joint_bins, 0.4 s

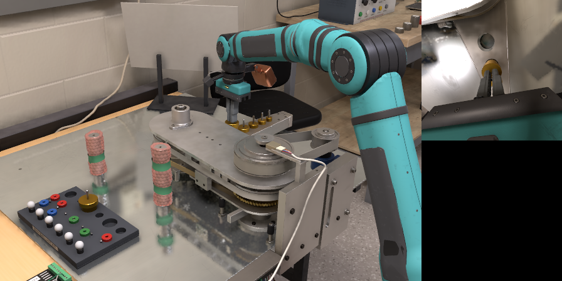R joints 79 24 82 0 74 76, 226 -808 111, 0 0 -100, 43 -90 0, 5. Base. Camera 638 534 730, -22 -87 -45, -97 25 0

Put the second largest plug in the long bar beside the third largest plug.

128 129 129 128 126 128 0 128 128 128
